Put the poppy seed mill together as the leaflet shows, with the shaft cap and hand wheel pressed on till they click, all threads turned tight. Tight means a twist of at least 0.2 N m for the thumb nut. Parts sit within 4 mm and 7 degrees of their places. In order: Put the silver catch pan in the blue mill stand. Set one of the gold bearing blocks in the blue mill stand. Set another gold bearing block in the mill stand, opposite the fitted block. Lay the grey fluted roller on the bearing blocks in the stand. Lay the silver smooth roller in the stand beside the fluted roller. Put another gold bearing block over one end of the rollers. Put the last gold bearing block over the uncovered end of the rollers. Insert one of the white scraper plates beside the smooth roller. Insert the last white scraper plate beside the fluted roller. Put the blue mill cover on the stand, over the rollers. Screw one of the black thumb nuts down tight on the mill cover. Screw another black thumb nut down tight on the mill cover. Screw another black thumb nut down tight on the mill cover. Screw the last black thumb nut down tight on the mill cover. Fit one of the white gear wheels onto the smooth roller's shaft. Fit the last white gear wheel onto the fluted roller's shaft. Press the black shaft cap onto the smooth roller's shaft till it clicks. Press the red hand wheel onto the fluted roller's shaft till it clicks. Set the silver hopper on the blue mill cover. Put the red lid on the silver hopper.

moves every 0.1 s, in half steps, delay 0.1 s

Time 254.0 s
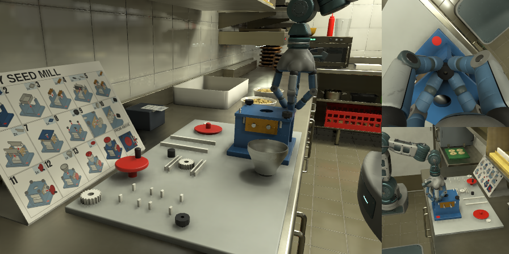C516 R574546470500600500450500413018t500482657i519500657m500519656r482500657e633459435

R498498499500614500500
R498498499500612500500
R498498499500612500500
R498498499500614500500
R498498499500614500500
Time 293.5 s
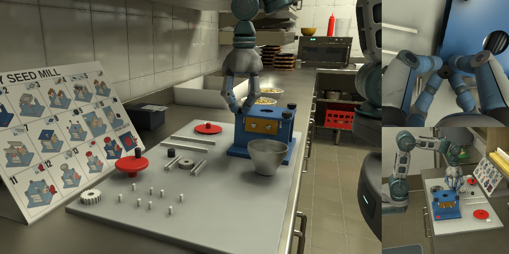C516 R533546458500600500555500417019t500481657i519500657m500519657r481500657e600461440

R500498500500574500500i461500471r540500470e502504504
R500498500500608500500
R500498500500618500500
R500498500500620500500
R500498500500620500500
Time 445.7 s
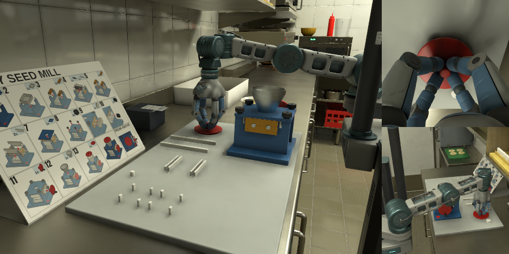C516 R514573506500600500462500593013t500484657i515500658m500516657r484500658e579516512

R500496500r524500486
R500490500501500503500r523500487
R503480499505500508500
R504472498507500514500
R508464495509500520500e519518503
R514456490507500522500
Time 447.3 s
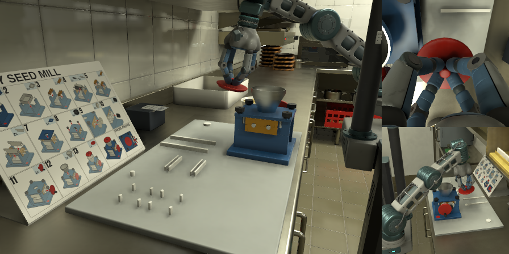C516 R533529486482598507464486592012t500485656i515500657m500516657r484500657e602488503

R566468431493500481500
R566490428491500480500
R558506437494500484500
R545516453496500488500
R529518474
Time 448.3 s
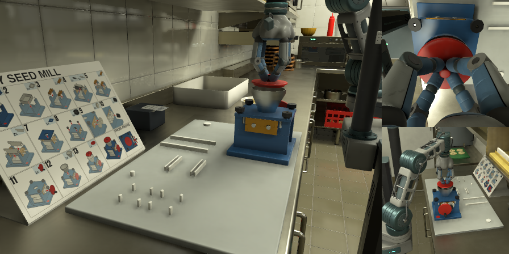C516 R554525464500600500462500593012t500485656i515500657m500516657r484500657e615469494

R502500501499500502500
R500502500496500502500e494506506
R500508500495500504500e496512509
R500514500495500504500
R503514502
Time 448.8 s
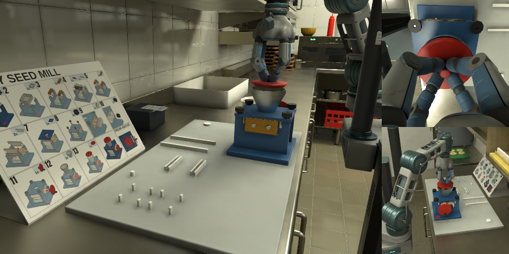C516 R553526464498600497463502593012t500485656i515500657m500516657r484500657e615471496

R502512501
R498510499
R501504498
hold
hold
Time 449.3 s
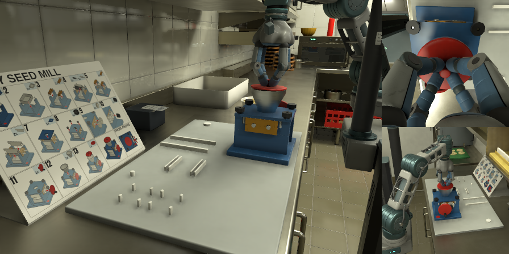C516 R554528464497600497462502593012t500485656i515500657m500516657r484500657e615473497

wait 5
R500500500t500511494i480500488m499481489r521500488
Rt500505497i491500495m500491495r510500495
Rt500499500i501500500m500501500r499500500
Rt500497500i503500500m500503500r497500500
Rt500496500i504500500m500504500r495500500
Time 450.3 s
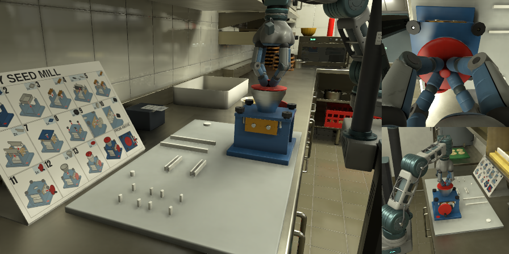C516 R554528464497600497462502593016t500483657i517500658m500518657r482500658e615473497

Rt500493500i509500499m500507500r492500500
Ri507500500r494500500
Ri505500500
Rr499500500
R500498500
R500492500t500500501
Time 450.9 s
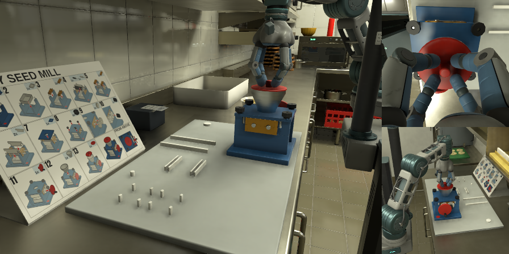C516 R554528464497600496462502593030t500476657i524500658m500524657r475500658e615473497

R500484500
R500476500
R500474500
R500478500
R500486500
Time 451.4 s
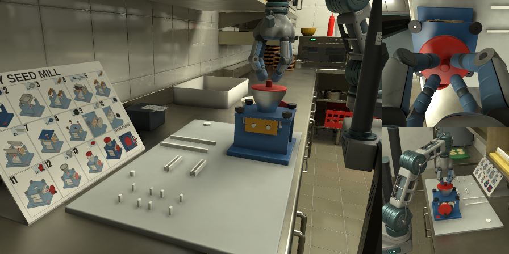C516 R554523464497600496462502593030t500476658i525500658m500525657r475500658e616467495

hold
hold
hold
R508488498501500503500t500492500i508500500m500508501r492500500
R517474497503500507500t500480500i520500500m500520501r480500500
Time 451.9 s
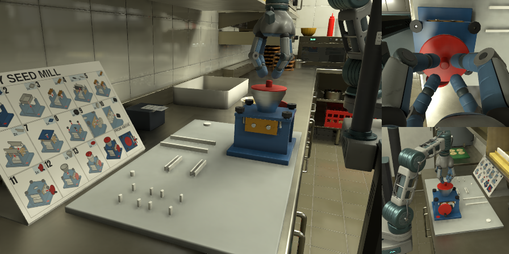C516 R554522464497600496462502593030t500476658i525500658m500525657r475500658e617466495

R529452495506500513500t500469500i530500500m500530500r469500500
R540436493507500519500t500464500i537500500m500537500r463500500
R547428490509500520500t500462499i539500499m500539499r461500499
R545432489509500520500t500462499i541500499m500540499r460500499
R532448492507500514500t500476500i530500499m500530499r470500499
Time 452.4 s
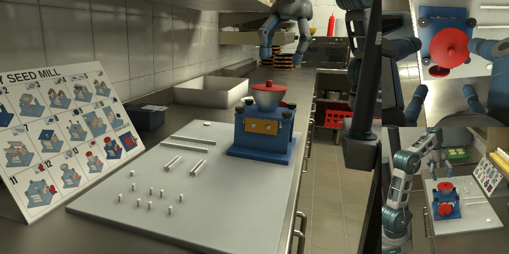C516 R563507462482598502463491592122t500428658i569500658m500569659r431500658e626466496

R521468497505500508500t500485499i518500499
R509486497
R503498499500500500500
R500500500m500501500
hold
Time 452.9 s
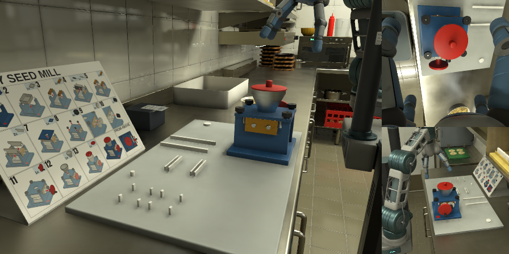C516 R566501461476597505464486592160t500407657i593500657m500593658r407500657e628465496

hold
hold
hold
hold
hold
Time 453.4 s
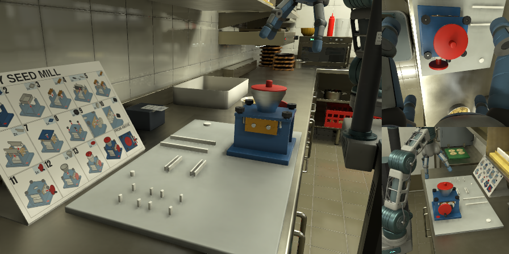C516 R566501461476597505464486592160t500407657i593500657m500594657r407500657e628465496

hold
hold
hold
hold
hold
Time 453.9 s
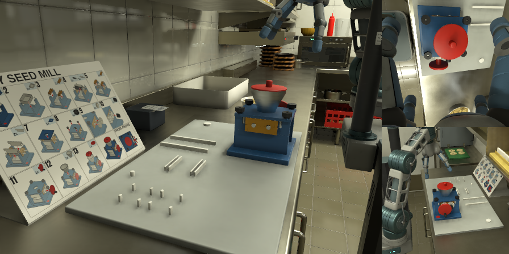C516 R566501461476597505464487592160t500407657i593500657m500594658r407500657e628465496

done
